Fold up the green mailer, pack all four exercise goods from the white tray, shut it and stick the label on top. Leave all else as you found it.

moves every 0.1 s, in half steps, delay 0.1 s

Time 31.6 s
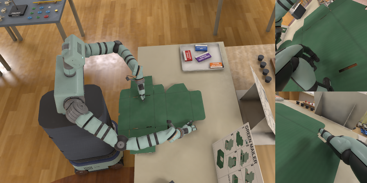C553 R535876447504588547599491509000t554581567i519568588m504570593e437840412 L466878514499600500473500596028t513488590i513432591m505464562e425834599

hold
hold
L498498502502500500500
hold
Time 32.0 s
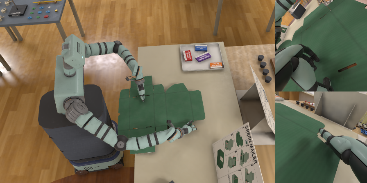C553 R535876447504588547599491509000t554581567i520567589m504570593e437840412 L466878514500600500473500596028t513488590i513432591m505464562e424834599

Ri500500499 L498502502
L498506502
Ri500501499 L498510502
L498512502i500501500
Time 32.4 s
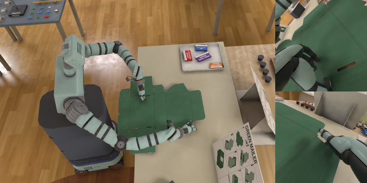C553 R535876447504588547599491509000t554581567i520567588m504570593e437840412 L466879514499600500473500596028t513488590i513432591m505464562e424835599

L496508501
Li500501501
hold
Lt501501501
R498494502 L498506502
R486468502 L498508502i500501502
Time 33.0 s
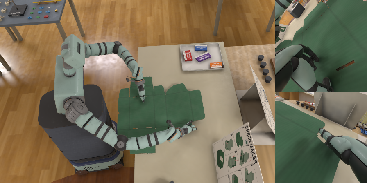C553 R535876447504588547599491509000t554581567i519568588m504570593e437840412 L466880514500600500473500596028t513488590i513433591m505464562e424835599

R471434502500502500500 L498512502
R466420501500502502500 L496516501
R463418503499500504500 L498516502500500500500
R459422503499498506500
